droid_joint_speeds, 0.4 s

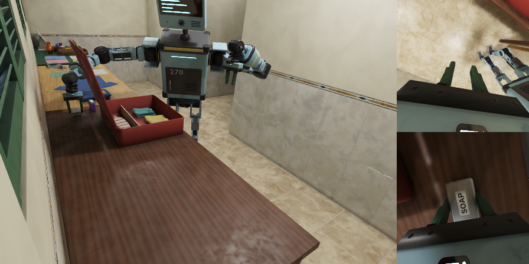R joints 91 83 -93 67 114 -56 -55, 437 -656 45, 29 17 -94, 50 -87 -1, 58. L joints 96 60 -48 119 97 -115 17, 408 306 295, 5 -5 -100, -65 -76 1, 36. Torso joints 457. Base. Camera 1814 135 654, -89 0 -45, -3 100 6

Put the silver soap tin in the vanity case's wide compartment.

[0.18, 0.30, 0.24, 0.26, -0.19, -0.39, 0.12, 0.50, 0.00, 0.00, 0.00, 0.00, 0.00, 0.00, 0.00, 0.67, 0.000, 0.000, 0.000, 0.000]
